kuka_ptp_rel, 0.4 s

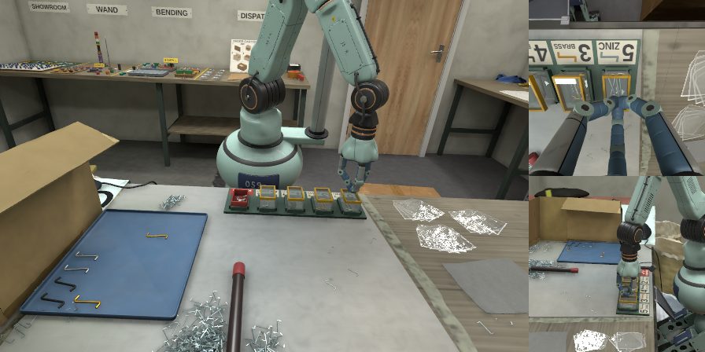R joints -44 13 126 -14 34 -4, 249 264 76, 0 0 -100, 51 86 0, 0, tips 0 -3 145, 4 5 146, -5 5 146. Torso joints 168. Base. Camera 1017 14 488, -89 1 -45, -1 100 4

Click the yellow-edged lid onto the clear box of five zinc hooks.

PTP_REL {A1 0.47, A2 -4.72, A3 -3.95, A4 2.60, A5 8.41, A6 -3.70}
GRIP(31.8)
SET_thumb({thumb_x 0.0, thumb_y -67.1, thumb_z 33.1})
SET_index({index_x 67.1, index_y 39.2, index_z 51.3})
SET_middle({middle_x -66.3, middle_y 39.1, middle_z 50.3})
